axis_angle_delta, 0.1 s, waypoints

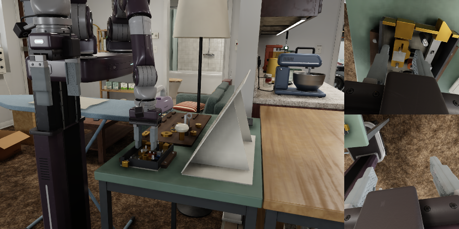R 189 -478 248, 1 1 -100, 0 -100 -1, 94. L 282 -177 34, 0 0 -100, 100 -9 0, 42. Base. Camera 532 -983 352, -19 95 -25, 98 20 1

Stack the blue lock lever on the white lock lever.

right position: 0.0 0.1 0.0; rotation: -0.90 0.43 -0.10 0.7
left position: 0.0 0.0 1.5; rotation: -0.17 0.03 -0.98 0.5
base: 0.1 0.0 0.0
